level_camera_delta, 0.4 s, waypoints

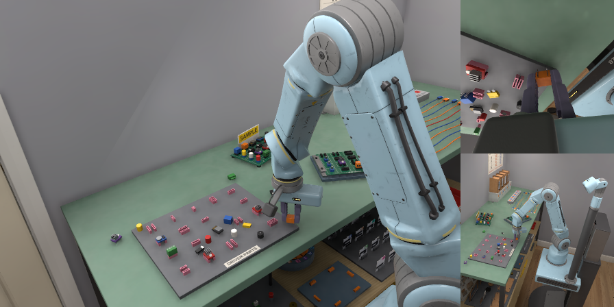R 90 545 689, 0 100 3, 95 2 -32, 18. Base. Camera 577, -4 47 88, 100 8 0

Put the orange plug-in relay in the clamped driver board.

R540470530499548501482 B500500500
